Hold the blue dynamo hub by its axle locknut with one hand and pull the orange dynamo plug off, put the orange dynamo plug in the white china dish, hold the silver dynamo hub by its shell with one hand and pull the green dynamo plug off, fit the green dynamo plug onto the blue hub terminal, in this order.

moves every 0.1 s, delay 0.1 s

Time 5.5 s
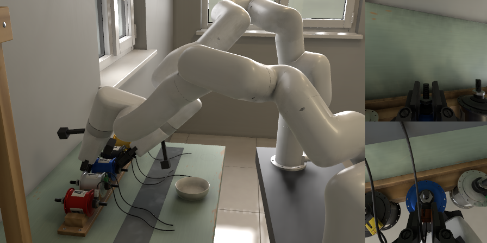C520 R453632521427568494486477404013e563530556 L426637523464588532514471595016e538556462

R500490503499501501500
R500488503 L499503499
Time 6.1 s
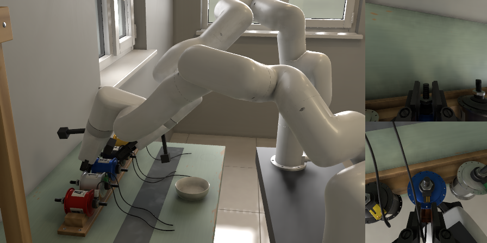C520 R454627523426568495486477404013e565529559 L426637523464588532514471595016e539556462

hold
hold
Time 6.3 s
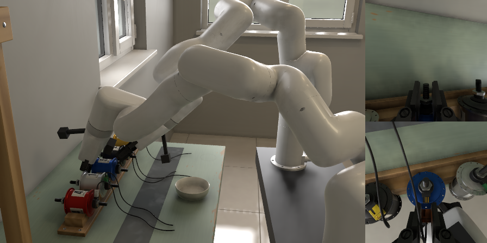C520 R454627522426567494486476404013e565529558 L426637523464587532514471595016e539555462

R517494497503494497500 L500502501499502494524
R535489493506489494500 L499502501498503488500
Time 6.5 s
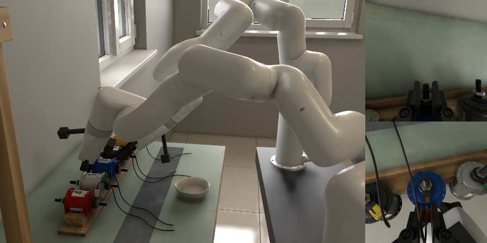C520 R454627522426567494486476404013e565529558 L426637523464588532514471595016e539555462

R547491489507486492500 L499500501498503490500
R550503486507486491500 L500496500
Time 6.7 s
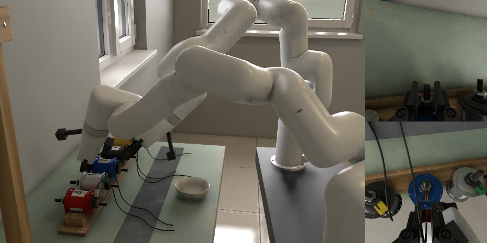C520 R460625521429570492492481402013e570526562 L426638523471591531513472595029e536558461

R553510484507486492500 L499486496
R552510482507486493500 L497473493499500499500
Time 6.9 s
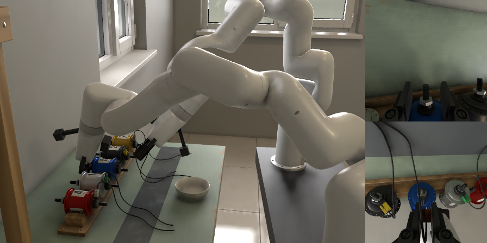C520 R470625519435575489500486401013e575524566 L426637523475592531514472595041e534559461

R554515484507487492500 L498464488497501496500
R553513483507486492500 L503468483494502491500
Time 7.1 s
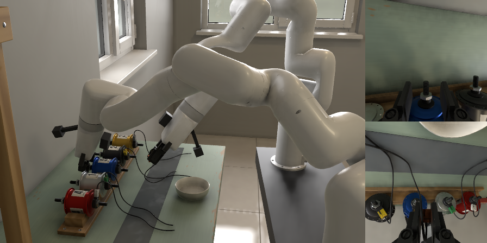C520 R480627515440579487509491401013e579522570 L425633522475592531514472595041e535557459

R551515485507487491500 L509478472491503488500
R547516486507487492500 L513487462490503486500e492500492
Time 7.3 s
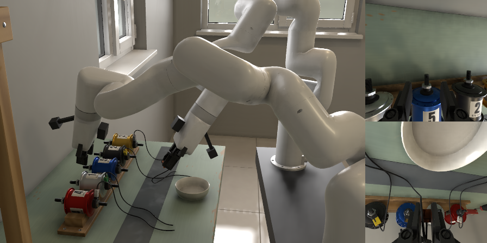C520 R491630512445582485518494402013e582521573 L426626519480594528514475596041e534556458

R535512489505490494500 L517496456490503485500
R523509493504493496500 L518501456490503486500
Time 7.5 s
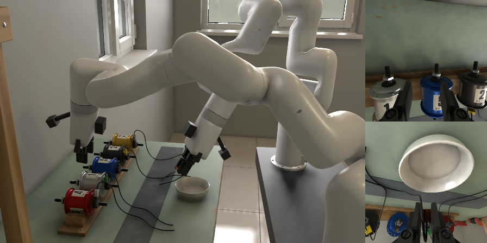C520 R500633509451586485526498404013e584521574 L428623512489597522514480597041e533555456

R510504497501496498500 L514502464491503488500
R505503499 L510501474494502492500
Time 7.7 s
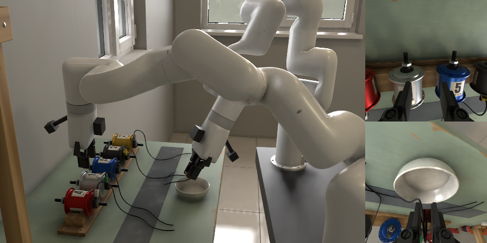C520 R505635508454588485531500405013e585521575 L432623503499599515514485598041e532555454

L505502487497501495500
L503501495
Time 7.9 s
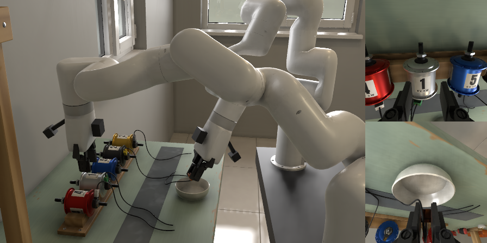C520 R507635508456588484533500406013e585521575 L434623498505599511515489598041e530555453

hold
hold
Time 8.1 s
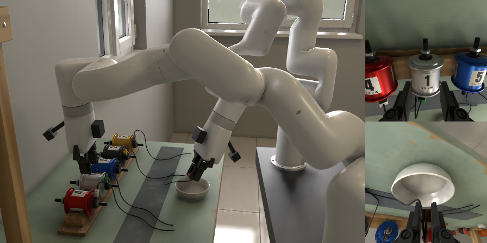C520 R507635507456588484533500406013e585521575 L434623497506599510515489598041e530555452

hold
R500510501 L500500500499500500534
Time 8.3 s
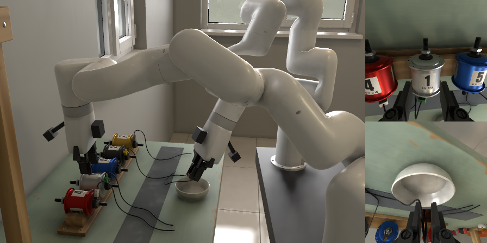C520 R507635507456588484533500406013e585521575 L435623497507599510515489598041e530555453

R500520503
R501526504 L500500500500500500500
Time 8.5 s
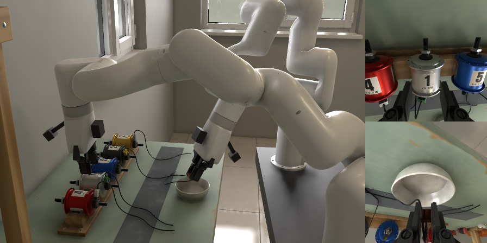C520 R506636507455588484533499406013e585521574 L435623497507599510515490598041e530555453

R500520502500500500500
R500515501
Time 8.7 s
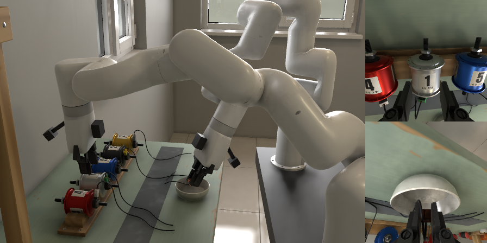C520 R507641508455588484533500406013e582522570 L435623497507599509515490598041e530555453

R500509500
R500504500
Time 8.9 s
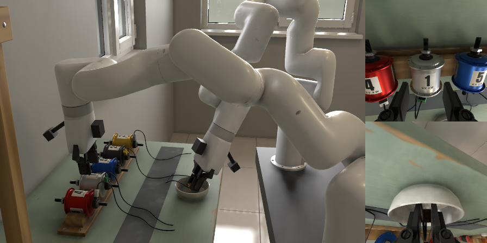C520 R507645509456588484533500406013e579522567 L435623497507599510515490598057e530555453

hold
hold
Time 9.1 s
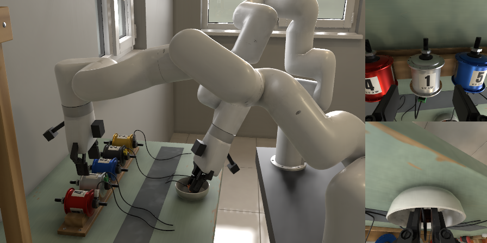C520 R506645508456588484533500406013e579523567 L435623497507599510515490598075e530555453

R501501501500500500537
R500498501
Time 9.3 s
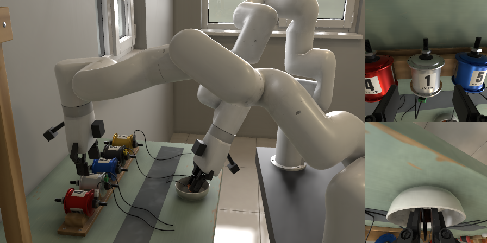C520 R506645508455588484533500406013e579523567 L435623497507599510515490598075e530555453

R500486501501501501500
R498472500502503502500
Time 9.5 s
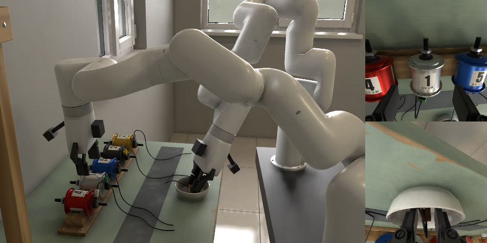C520 R507645509455588484533500406033e579523567 L435623497507599510515490598075e530555453

R494462496504505505500
R487466495506507506500
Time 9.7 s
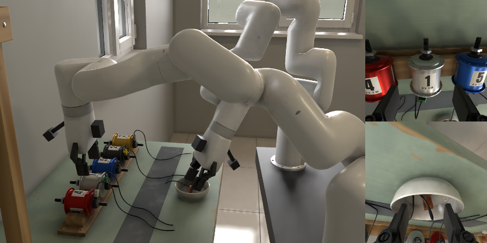C520 R506640509454588486532501405051e583521571 L435623497507599510515490598075e530555453

R474473488507508508500
R461484484507509508500
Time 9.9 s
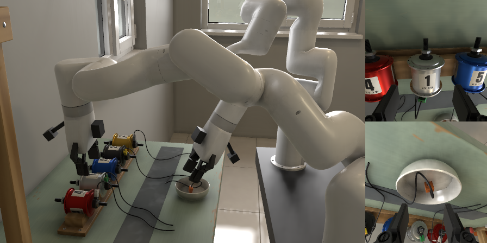C520 R504633508450586491527506404051e586521574 L435623497507599510515490598075e530555453

R453493480507509508500
R454495480507509508500
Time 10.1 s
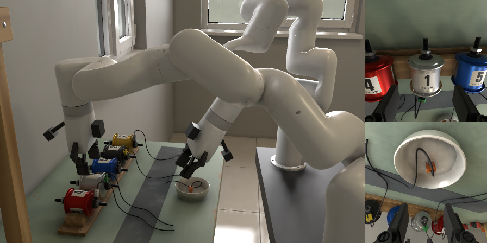C520 R497630505445584498521512403051e584521570 L435623497507599510515489598075e530555453

R470498487505506506500 Le498498496
R488499493 Le496496491
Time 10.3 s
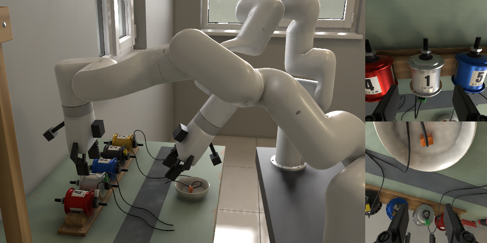C520 R487629501441581506514517402051e579523563 L435623497507599510515490598075e530555453

L500500500e495495488
R496499498500500501500 L500502501e495496488
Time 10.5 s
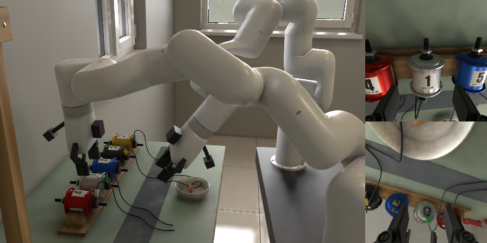C520 R484628500440579509511520403051e577524560 L435623496507599509515490598075e529555451

R480498492502503504500e493507482 L501512501e495498491
R462497485505507507500 L501521502
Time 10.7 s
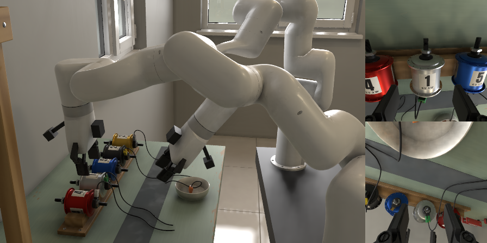C520 R484628499439579509511520403051e577524560 L435623497507599509515490598075e528554449

R453496480507509508500 L502527503
R453497481507509508500 L502527502
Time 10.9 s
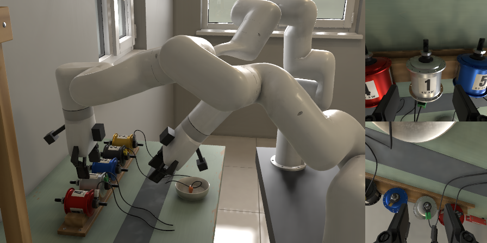C520 R477628497436576514507523403051e574527554 L435627497507599510515490598075e528554448

R455499487507509508500 L501522503
R460503494506508508500 L501518501
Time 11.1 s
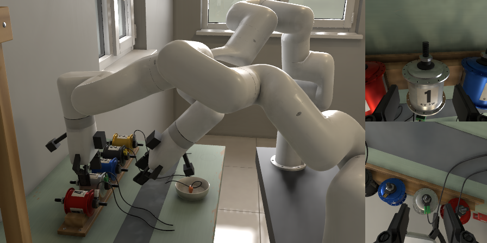C520 R467627493434572521499528404051e570532546 L435633498507599510515490598075e527555448

R470503500505506507500 L501513502
R480502502504504505500 L501508501
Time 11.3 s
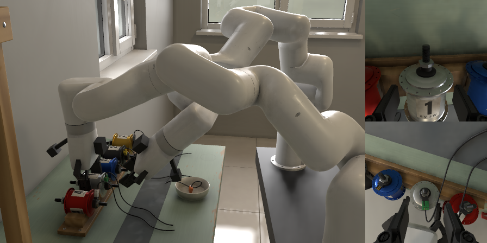C520 R459627491432567528492532405051e566537540 L435636498507599510515490598075e527556449

R491501500502502503500
R496501500 L500501500
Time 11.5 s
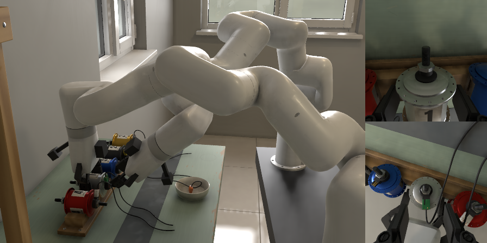C520 R455628491430564532488534407051e564540537 L435638498507599510515490598075e527556449

hold
hold
